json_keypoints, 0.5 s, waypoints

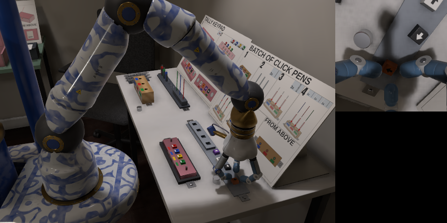R 503 8 21, 0 0 -100, 96 27 0, 25, tips 0 -21 132, 18 10 133, -18 10 133. Camera 306 -586 596, 2 86 -52, 100 -3 -2
{"arm": {"points": [502.9, 7.9, 141.4, 481.1, 2.2, 21.4, 524.7, 14.3, 21.5], "thumb": [0.0, -21.0, 132.1], "index": [17.6, 10.1, 132.6], "middle": [-17.8, 10.4, 132.8]}}

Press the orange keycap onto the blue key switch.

{"arm": {"points": [501.2, 6.1, 126.2, 479.6, 0.2, 6.1, 523.0, 12.7, 6.2], "index": [17.7, 10.2, 132.6], "middle": [-17.5, 9.9, 132.5]}}
